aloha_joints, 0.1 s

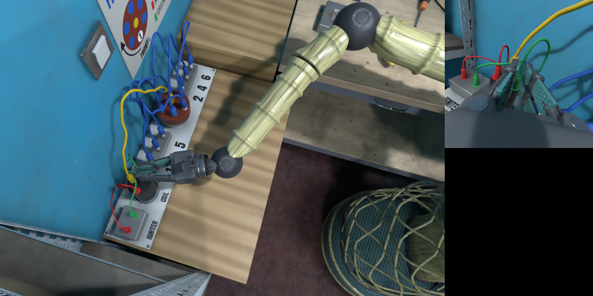R joints 93 23 67 82 -6 44 114, 1061 14 144, 96 24 -12, 24 -97 -1, 11. Torso joints 583. Camera 827 220 953, 4 -36 -93, -99 -15 2
[1.620, 0.406, 1.175, 1.423, -0.108, 0.763, 1.981, 0.10, 0.583]

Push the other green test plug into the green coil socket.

[1.616, 0.406, 1.180, 1.426, -0.119, 0.768, 1.988, 0.23, 0.583]
